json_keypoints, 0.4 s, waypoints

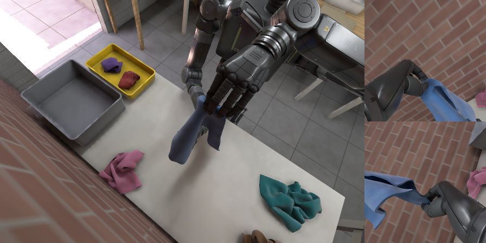R 545 40 275, 73 55 42, 59 -80 3, 0, tips 14 43 122, 18 57 125, 4 53 124, -12 51 122, -27 53 110. L 519 46 576, 55 -7 -83, -83 8 -56, 0, tips 14 -44 122, 16 -60 126, 4 -58 126, -13 -53 122, -27 -52 109. Base. Camera 721 93 892, -38 -20 -90, -59 80 7
{"right": {"points": [457.9, -26.2, 224.9, 538.9, 47.6, 274.7, 550.8, 31.5, 275.2], "thumb": [14.1, 42.7, 122.4], "index": [18.0, 57.3, 124.9], "middle": [4.1, 53.5, 123.8], "ring": [-12.3, 51.3, 121.5], "little": [-27.4, 53.0, 109.5]}, "left": {"points": [452.3, 54.7, 675.5, 510.4, 47.2, 570.2, 527.3, 45.5, 581.6], "thumb": [14.1, -43.7, 121.5], "index": [15.9, -60.4, 126.2], "middle": [4.3, -57.9, 126.0], "ring": [-13.3, -52.7, 122.0], "little": [-27.2, -52.2, 109.3]}, "base": [0.0, 0.0, 0.000]}

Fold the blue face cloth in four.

{"right": {"points": [462.4, -56.9, 231.3, 532.3, 29.2, 278.3, 545.7, 14.7, 280.7], "thumb": [19.6, 70.4, 107.5], "index": [19.6, 38.3, 116.8], "middle": [4.8, 47.2, 120.6], "ring": [-12.3, 51.2, 121.6], "little": [-27.4, 52.9, 109.5]}, "left": {"points": [455.0, 95.3, 662.7, 507.7, 80.5, 555.5, 524.7, 78.9, 565.9], "thumb": [19.2, -69.8, 107.8], "index": [19.8, -36.4, 116.5], "middle": [4.8, -46.8, 120.6], "ring": [-12.7, -51.4, 121.6], "little": [-27.3, -52.1, 109.3]}, "base": [-0.1, 0.0, 0.000]}
